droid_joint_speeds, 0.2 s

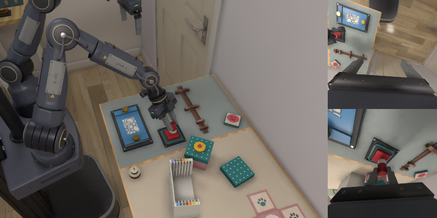R joints -49 51 -72 104 7 34 56, 493 -327 922, 19 -44 -88, 93 38 0, 26. L joints -34 45 -4 37 -15 108 28, 521 20 1177, 0 0 -100, 0 100 0, 110. Torso joints 480. Base. Camera 101 -877 1794, 35 55 -76, 84 -54 0

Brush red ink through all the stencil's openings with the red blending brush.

[-0.58, -0.19, -0.37, 0.21, -0.14, 0.27, 0.08, 1.00, 0.00, 0.00, 0.00, 0.00, 0.00, 0.00, 0.00, 0.00, 0.000, 0.000, 0.000, 0.00]
